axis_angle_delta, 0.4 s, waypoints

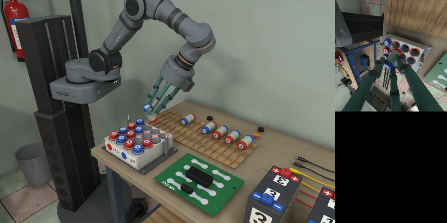R 464 -138 156, -53 -9 -84, 67 56 -48, 38. Base. Camera 816 -867 563, -33 82 -46, 93 37 0

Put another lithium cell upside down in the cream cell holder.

position: -1.0 -6.1 -3.0; rotation: -0.89 0.44 -0.16 22.1; gripper: 2.7
base: 0.0 0.0 0.0
